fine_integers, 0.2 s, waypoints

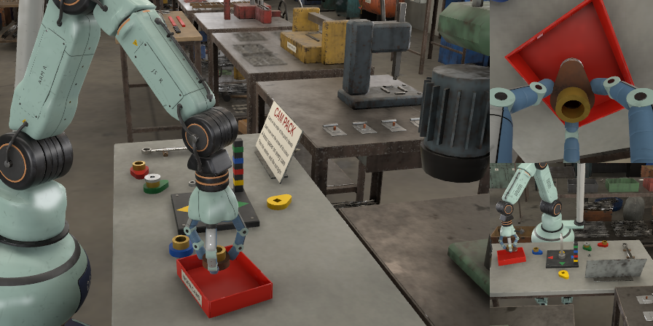R 304 -240 69, 1 0 -100, 71 -70 1, 47, tips 0 -30 146, 28 16 146, -27 16 146. Base. Camera 186 -1155 640, 17 91 -38, 98 -19 0
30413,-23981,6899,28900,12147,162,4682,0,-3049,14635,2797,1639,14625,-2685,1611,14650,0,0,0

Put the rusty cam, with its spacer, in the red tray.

30524,-23931,4100,28968,12174,445,3168,0,-1742,14197,1026,682,13924,-1050,775,14023,1,-1,0
